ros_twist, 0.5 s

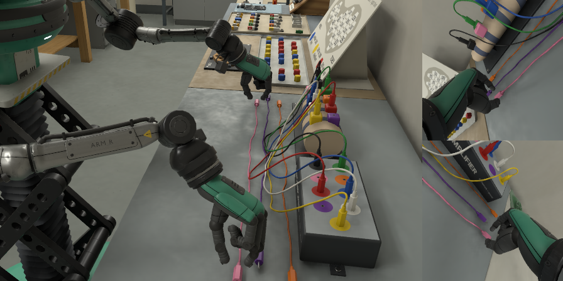R 535 -341 33, 0 -34 -94, 100 0 -1, 11, tips 15 28 124, 15 65 126, 6 44 74, -10 40 66, -22 39 60. L 538 301 32, 3 33 -94, -100 1 -2, 11, tips 15 -28 124, 15 -65 125, 7 -44 74, -10 -40 66, -21 -39 60. Base. Camera 555 -814 508, -12 86 -49, 99 14 1

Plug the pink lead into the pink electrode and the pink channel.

right_twist: {linear: {x: 0.001, y: -0.001, z: -0.032}, angular: {x: 0.00, y: -0.01, z: 0.00}}
right_gripper: {position: 0.011}
right_thumb: {thumb_x: 0.000, thumb_y: 0.000, thumb_z: 0.000}
right_index: {index_x: 0.000, index_y: 0.000, index_z: 0.000}
right_middle: {middle_x: 0.000, middle_y: 0.000, middle_z: 0.000}
right_ring: {ring_x: 0.000, ring_y: 0.000, ring_z: 0.000}
right_little: {little_x: 0.000, little_y: 0.000, little_z: 0.000}
left_twist: {linear: {x: 0.001, y: 0.000, z: -0.030}, angular: {x: 0.00, y: 0.01, z: -0.01}}
left_gripper: {position: 0.011}
left_thumb: {thumb_x: 0.000, thumb_y: 0.000, thumb_z: 0.000}
left_index: {index_x: 0.000, index_y: 0.000, index_z: 0.000}
left_middle: {middle_x: 0.000, middle_y: 0.000, middle_z: 0.000}
left_ring: {ring_x: 0.000, ring_y: 0.000, ring_z: 0.000}
left_little: {little_x: 0.000, little_y: 0.000, little_z: 0.000}
cmd_vel: {linear: {x: 0.000, y: 0.000}, angular: {z: 0.000}}
